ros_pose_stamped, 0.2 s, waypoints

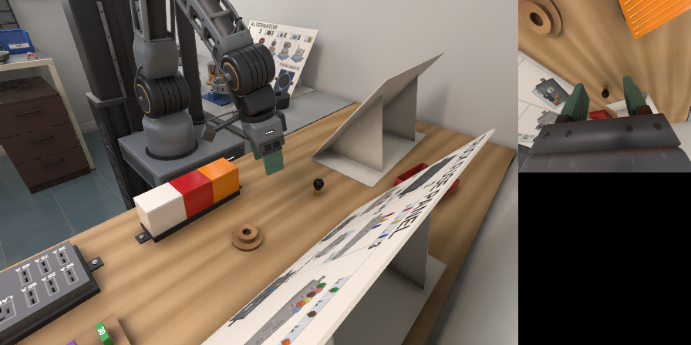R 433 36 978, 13 18 -98, -92 38 -5, 56. Base. Camera 765 -315 1283, -58 57 -58, 69 72 2
pose: {position: {x: 0.4328, y: 0.0365, z: 0.9775}, orientation: {x: -0.555, y: 0.824, z: 0.037, w: 0.103}}
gripper: {position: 0.0560}
base: {forward: 0.0000, left: 0.0000, turn_left: 0.000}

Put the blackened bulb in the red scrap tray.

pose: {position: {x: 0.4534, y: 0.0704, z: 0.9752}, orientation: {x: -0.515, y: 0.839, z: 0.074, w: 0.161}}
